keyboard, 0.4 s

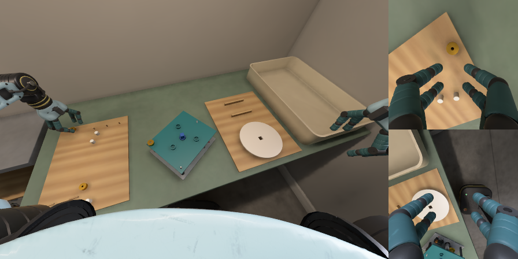R 432 313 174, 1 100 0, -3 0 -100, 63, tips 19 -40 131, 19 40 131, -19 40 131, -19 -40 131. L -559 486 343, 1 100 -1, 26 0 97, 34, tips 18 25 132, 19 -25 131, -19 -25 131, -19 25 131. Base. Camera 1352, 0 84 55, 100 0 0

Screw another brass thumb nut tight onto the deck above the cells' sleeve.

L> a9 f7 w3 q5 x1
